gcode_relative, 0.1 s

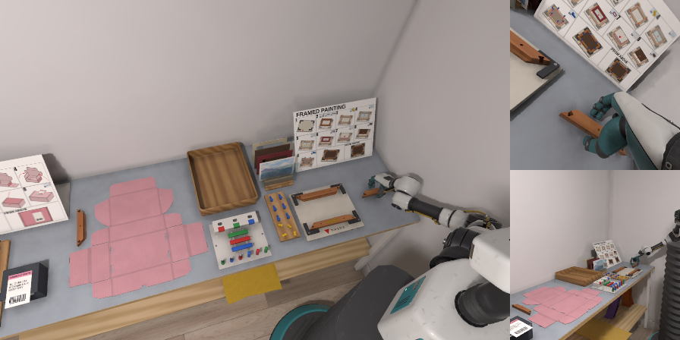R 296 -607 21, 0 -1 -100, 86 -51 1, 41, tips 15 19 124, 24 74 125, 6 75 125, -10 41 66, -21 40 60. Base. Camera 239 412 1292, 35 -46 -82, -74 -67 6

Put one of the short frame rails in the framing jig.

G91 G1 X-0.3 Y0.1 Z-0.5 A0.2 B0.2 C0.0 S39.5
M100 (thumb) 0.0 2.5 0.0
M100 (index) 0.0 -2.5 0.0
M100 (middle) 0.0 -2.5 0.0
